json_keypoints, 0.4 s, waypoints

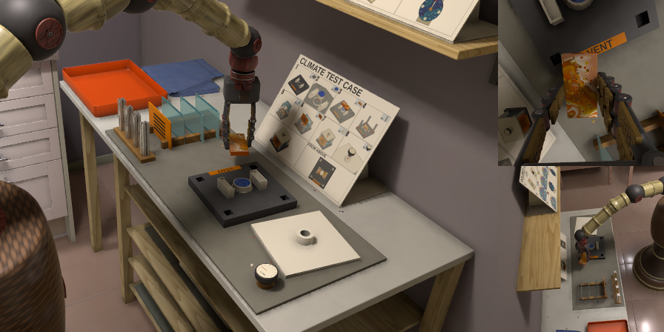R 755 327 100, 0 -1 -100, -93 36 0, 48. Camera 86 -856 836, 44 73 -52, 88 -48 7
{"arm": {"points": [755.3, 327.5, 220.3, 786.7, 314.4, 100.3, 723.0, 338.7, 100.4]}}

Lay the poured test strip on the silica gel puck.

{"arm": {"points": [746.2, 306.1, 225.8, 775.4, 302.9, 105.7, 716.3, 306.8, 105.8]}}
